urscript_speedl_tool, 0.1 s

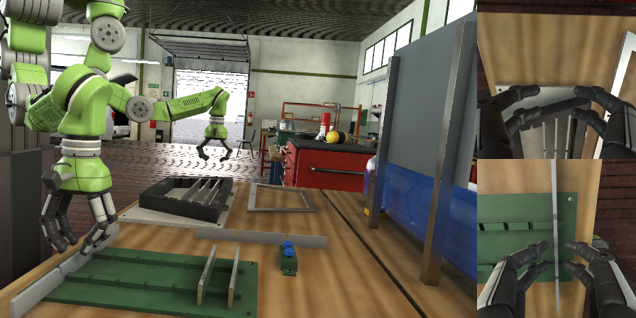R -256 235 576, 0 100 0, -100 0 7, 23, tips 18 -19 147, 18 20 147, -18 19 147, -18 -20 146. L -84 187 1388, 0 100 0, 100 0 -7, 46, tips 18 31 131, 18 -31 131, -18 -31 131, -18 31 131. Base. Camera 288, 1 12 99, 100 -8 0

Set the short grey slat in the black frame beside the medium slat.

speedl(in_tool([-0.002, 0.008, 0.057, 0.00, 0.00, 0.00]), a=5) # right
rq_move(226) # right
set_thumb([0.000, 0.027, 0.000]) # right
set_index([0.000, -0.022, 0.000]) # right
set_middle([0.000, -0.022, 0.000]) # right
set_ring([0.000, 0.017, 0.000]) # right
speedl(in_tool([0.000, 0.000, 0.000, 0.00, 0.00, 0.00]), a=5) # left
rq_move(163) # left
set_thumb([0.000, 0.000, 0.000]) # left
set_index([0.000, 0.000, 0.000]) # left
set_middle([0.000, 0.000, 0.000]) # left
set_ring([0.000, 0.000, 0.000]) # left
set_base([0.000, 0.000, 0.00])
